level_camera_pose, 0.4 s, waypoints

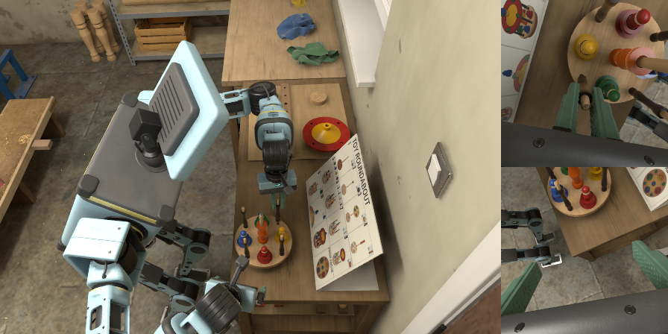R -87 934 362, 12 84 53, 97 1 -23, 110. L 21 1024 657, 2 98 -20, -99 -1 -13, 14. Base. Camera 1190, -5 78 62, 100 6 0
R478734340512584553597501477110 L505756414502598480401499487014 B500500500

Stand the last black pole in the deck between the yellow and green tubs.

L505757414502598480401499487000
